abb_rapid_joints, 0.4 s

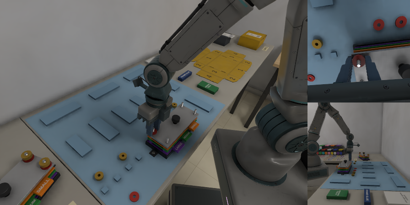R joints -7 15 -19 133 9 34 18, 405 -60 82, 0 0 -100, -60 -80 0, 26. Torso joints 470. Base. Camera 412 360 543, 0 -77 -63, -99 -7 9
MoveAbsJ [-7.5,14.7,-19.2,133.0,8.9,33.5,18.3], vmax, fine, tool0;
g_MoveTo 25.9;
Set_torso [470.3];
Set_base [0.0,0.0,0.0];

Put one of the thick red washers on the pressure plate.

MoveAbsJ [-7.1,15.4,-18.8,133.3,9.5,32.5,17.7], vmax, fine, tool0;
g_MoveTo 22.0;
